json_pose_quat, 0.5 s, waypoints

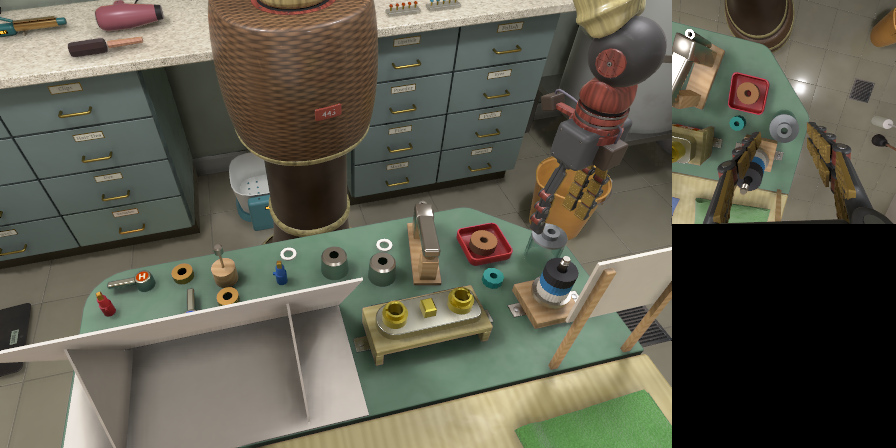R 659 221 112, 0 0 -100, -9 100 0, 73. Base. Camera 1041 -315 682, -65 25 -72, 39 92 -3
{"arm": {"position": [0.659, 0.221, 0.112], "rotation": [0.000, -0.046, 0.999, 0.001], "gripper": 0.073}, "base": [0.000, 0.000, 0.000]}

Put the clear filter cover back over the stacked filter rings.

{"arm": {"position": [0.659, 0.221, 0.058], "rotation": [0.002, -0.046, 0.999, 0.000]}}
